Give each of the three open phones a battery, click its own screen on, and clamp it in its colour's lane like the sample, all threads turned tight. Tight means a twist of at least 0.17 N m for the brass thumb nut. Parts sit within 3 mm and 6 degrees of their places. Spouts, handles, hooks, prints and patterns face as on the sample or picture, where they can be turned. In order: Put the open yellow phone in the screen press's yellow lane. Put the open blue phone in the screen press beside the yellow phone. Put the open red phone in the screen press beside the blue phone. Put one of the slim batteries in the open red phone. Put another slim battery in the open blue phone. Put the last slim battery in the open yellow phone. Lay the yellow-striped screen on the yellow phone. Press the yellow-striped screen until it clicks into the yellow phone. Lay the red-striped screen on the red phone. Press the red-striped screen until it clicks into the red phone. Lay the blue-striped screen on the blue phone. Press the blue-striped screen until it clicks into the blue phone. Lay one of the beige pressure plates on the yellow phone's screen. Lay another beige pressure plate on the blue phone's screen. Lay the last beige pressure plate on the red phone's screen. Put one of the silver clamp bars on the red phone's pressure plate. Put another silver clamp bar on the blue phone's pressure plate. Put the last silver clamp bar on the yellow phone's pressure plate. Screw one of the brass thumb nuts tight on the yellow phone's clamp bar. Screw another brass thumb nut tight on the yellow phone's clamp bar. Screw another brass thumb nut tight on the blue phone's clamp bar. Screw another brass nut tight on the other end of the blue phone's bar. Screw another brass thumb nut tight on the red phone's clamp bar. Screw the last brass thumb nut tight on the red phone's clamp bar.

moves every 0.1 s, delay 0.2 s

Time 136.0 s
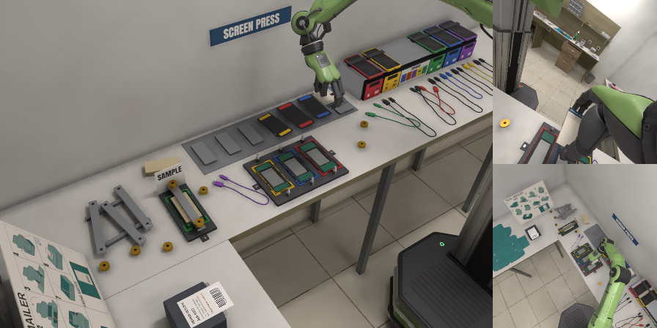C545 R557723538504600498549496413073t515502624i524590625m506591625r490541559e598635565

R499520499e500521500
R500522500t502506501i500496500e500522500
R500522500e500522500
R500522500e500522500
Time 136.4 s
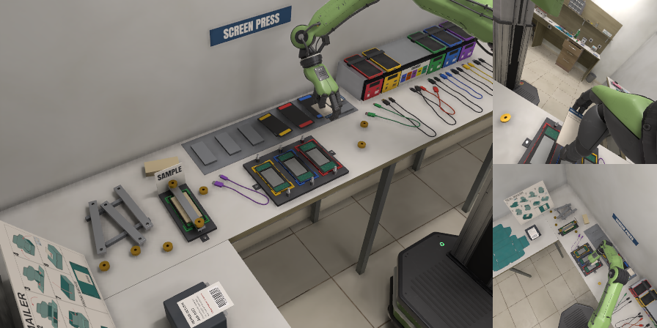C545 R557733538504600498549496413073t515502624i524590625m506591625r490541559e598645565

R499521499e500521500
R500523499e500522500
R500523500e500522500
R500522500t499506500e500522500
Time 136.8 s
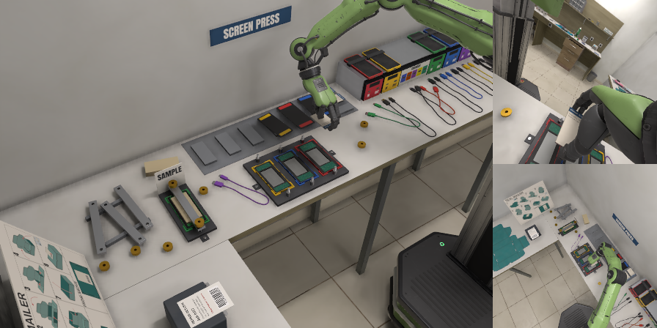C545 R557743538504600498549496413073t516502624i524590625m506590625r490541559e598655565

R499521500e500521500
R500522499e500522500
R500523499e500522500
R500522500e500522500
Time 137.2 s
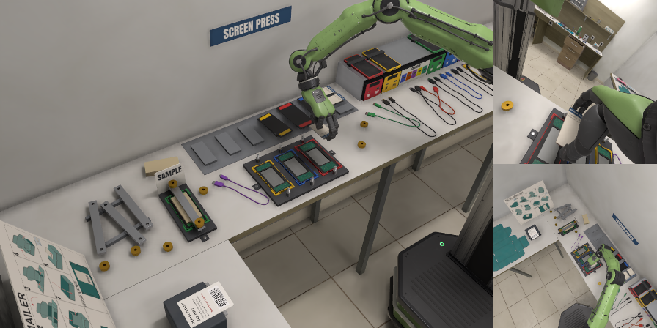C545 R557752538504600498549496413073t515502624i524590625m506590625r490541559e598665565

R499522500e500522500
R499522500e500522500
R500522499e500522500
R500520499e500521500
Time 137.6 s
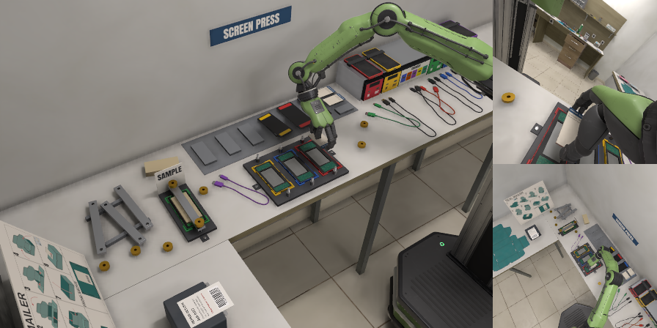C545 R557763538504600498549496413073t515502624i524589625m506590625r490541559e598675565

R500515500e501520500
R500510500e501514500
R500506500e500507500
hold
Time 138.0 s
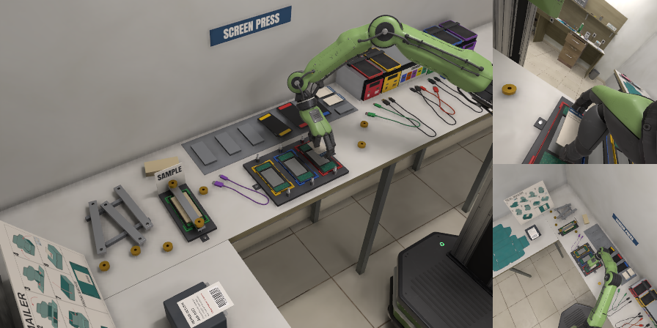C545 R557771538504600497549496413073t515502624i524589625m506590625r490541559e598684565

R501500500
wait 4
R500500499
hold
R500500500
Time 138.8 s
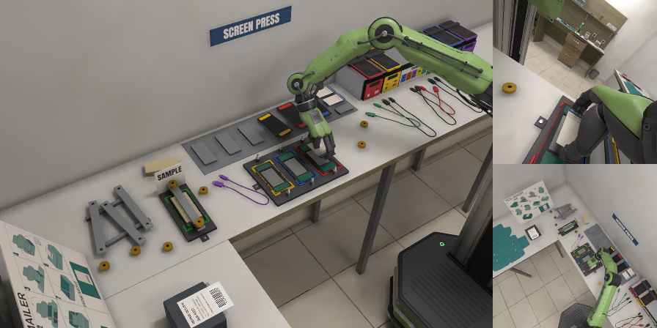C545 R557772538504600497549496413073t515502624i524589625m506590625r490541559e598686565

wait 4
R500501500
hold
hold
hold
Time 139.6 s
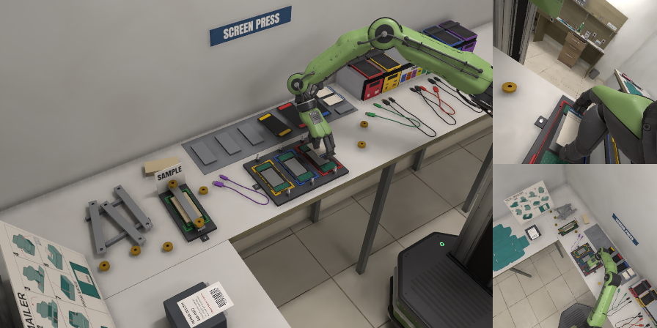C545 R557772538504600498549496413073t515502624i524589625m506590625r490541559e598686565

R500504500500500501500
R500509500500500502500
R500510500501500502500
R500508500
R500506500500500502500
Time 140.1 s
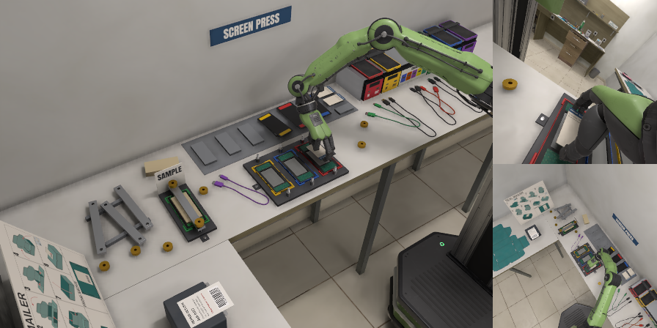C545 R557775538502600498549497413073t515502624i524589625m506590625r490541559e598686565

R500505500
R500504500500500501500
Rt501506501m499498500
R500501499
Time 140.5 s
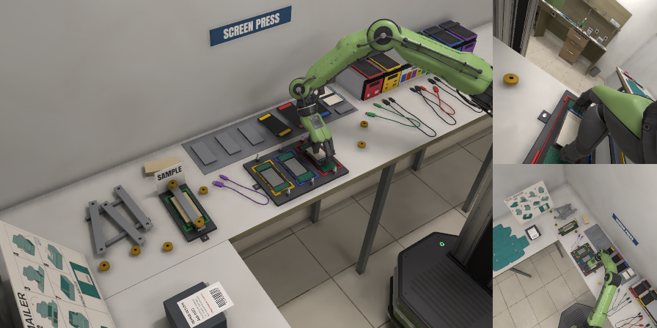C545 R557778539500600498549499413073t515502624i524589625m506590625r490541559e598687566

Rt501505500i500497500
Rt500502500i500499500m500499500
Rt500499500i500501500m501501500
Rt500498500i500502500m501503500
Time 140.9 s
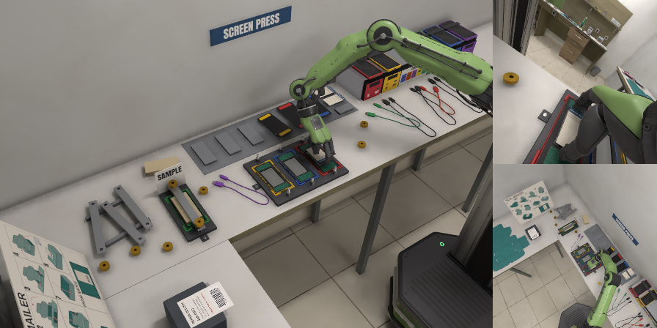C545 R557778538500600499549499413073t515502625i524590625m505590625r490541559e598687565

Rt500497500i500504500m500504500
R500500500500500500500t500496500i500506500m500505500r500500501
Rt500497500m500503500r500499504
Rt500499500r500499505
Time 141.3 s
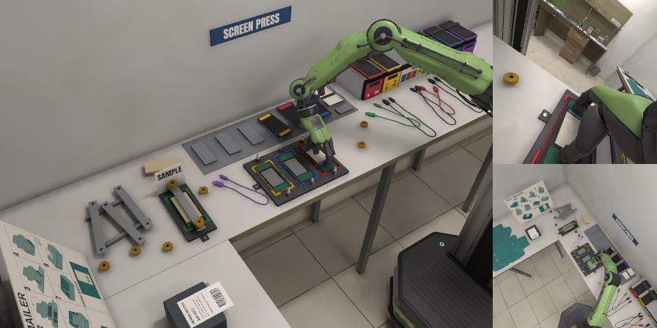C545 R557778538500600499550499413078t515500624i524592625m506593625r490541559e598687565

Rr500499505
Rt500501500
Rr500500502
hold
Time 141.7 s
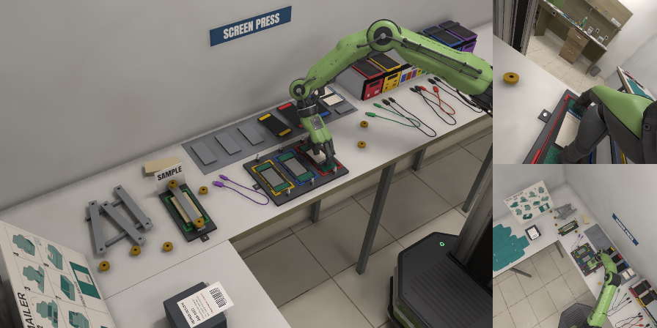C545 R557778538500600499549499413084t515497624i524596625m506596625r490540564e598687565

Ri500499500
hold
R500498499
R500497499500500499500
R500496500
R500496500t500505500i500494500m500496500
R500496500499500500500t500513500i500487500m500488500
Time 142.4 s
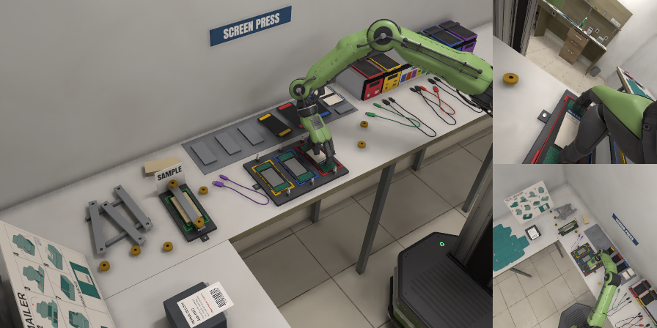C545 R557778538500600499549499413083t515498624i524595625m506596625r490540566e598687565

Ri500487500m500488500
R500499500t500511500i500494500m500489500
Rt500504500i500496500m500495500
Rt500499500i500499500m500499500
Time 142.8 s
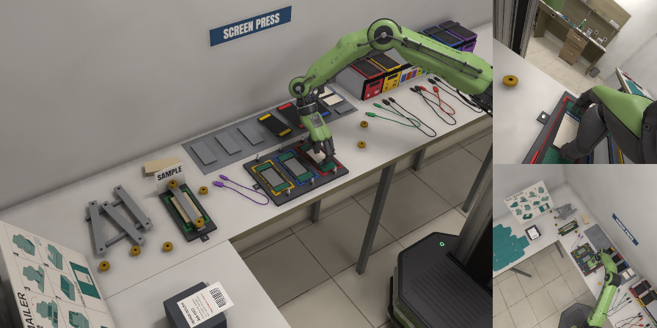C545 R557776538501600498550498413063t515508624i524584625m506586625r490540566e598687566

Rt500503500i500496500m500498500r500500499
Rt500502500i500499500m500499500r500500501
R500501501501498499500t500504500i500498500m500498500r500500499
R500502501502496499500t500501500i499500500r500500501
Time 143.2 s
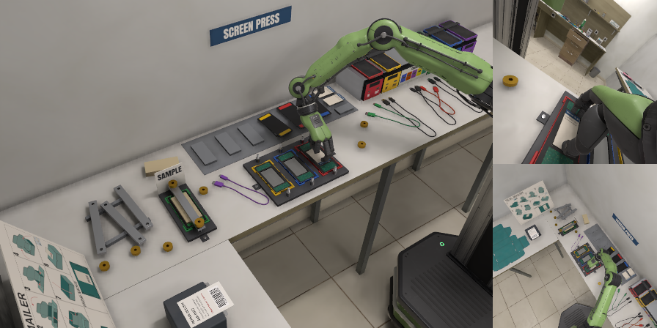C545 R557776538501600498550498413056t515511624i524581625m506582625r490540566e598687566

R500504500501497500500
R500505500500499501500t500499500
R500503500
Ri501500500
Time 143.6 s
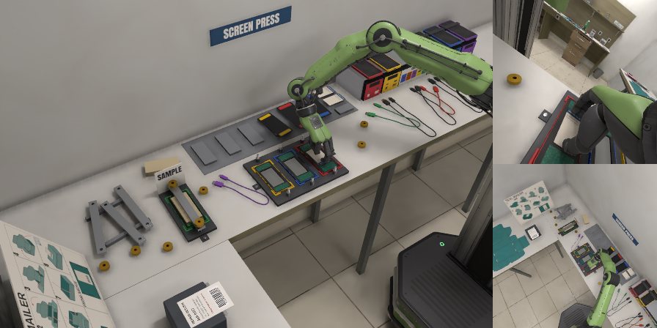C545 R557777539501600500553499415051t515514624i523580625m506580625r490540566e597687564

R498501498500503501500m500501500
R497501497500505501500
R498501499500504501500
hold
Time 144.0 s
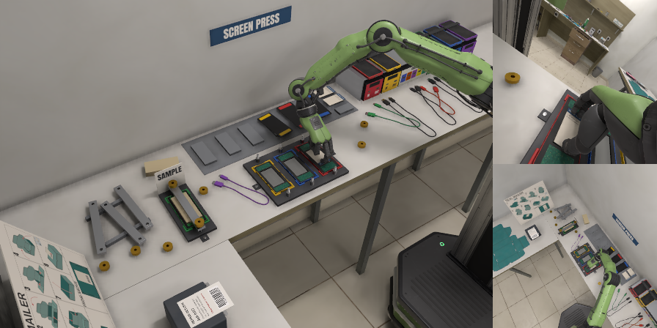C545 R557778538500600500551500414052t515513624i524580625m506580625r490540566e597687564

R499497499500500499500
R500495499
hold
R500499500
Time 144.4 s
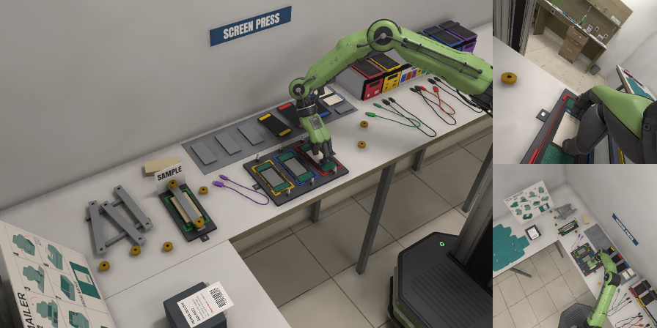C545 R556778538499600500548500413052t515513624i524580625m506581625r490540566e598687565

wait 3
R501499501500499499500
R502499502500498498500
R501502501500498499500
R501504500500499501500
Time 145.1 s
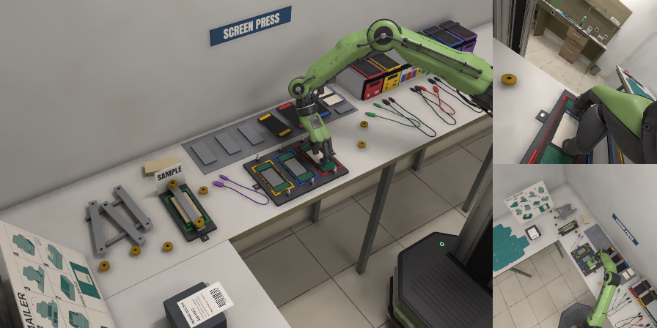C545 R556777538500600500549500413052t515513624i524580625m506581625r490540566e598687565

R500503500
R501501500
R501501498500496500500
R500500497500493501500
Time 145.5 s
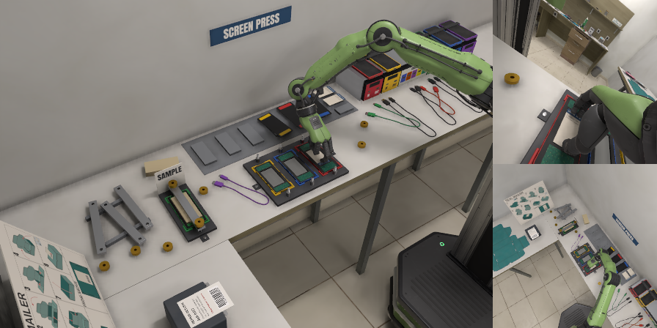C545 R556777539500600500551500414052t515513624i524580625m506581625r490540566e597687564

R500500497500495501500
R500499498
R500497500500500499500
R500495500
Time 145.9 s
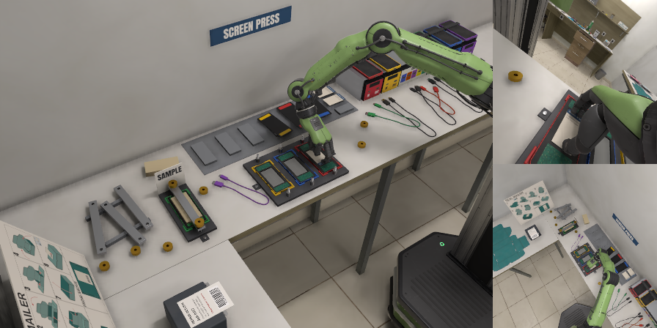C545 R556778538499600500556500417052t515513624i524580625m506581625r490540566e597687562

R500496500500500499500
hold
hold
hold
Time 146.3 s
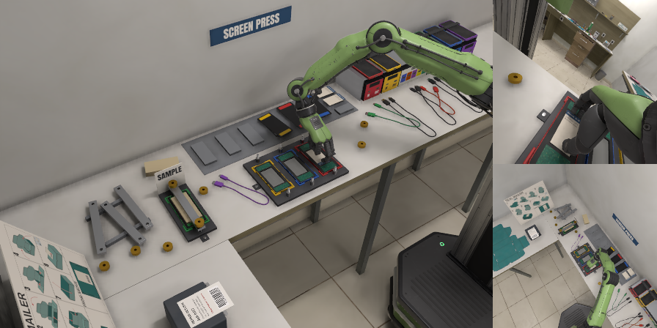C545 R557777538500600500556500417052t515513624i524580625m506581625r490540566e597687562

hold
R500499499
R500495499e500496500
R500489500e500490500
R501483500e500484500
R501479500e500479500
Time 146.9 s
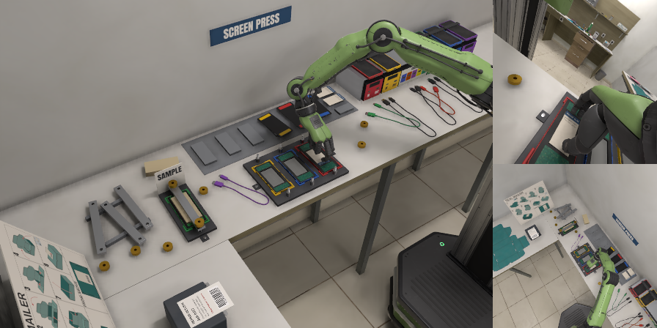C545 R556775538500600500556500417052t515513624i524580625m506581625r490540566e597686562

R501475500e500477501
R500471500e501477501
R500473500e501477501
R501477500e500478500
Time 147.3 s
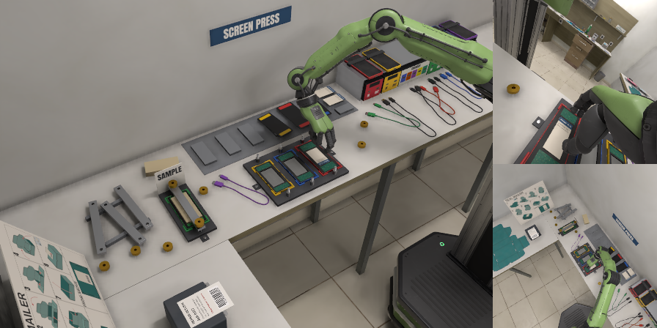C545 R556765538501600500556499417052t515513624i524580625m506581625r490540566e597677562

R502479500e500479500
R501477500e500478500
R501477501e500479500
R501478501e500479500
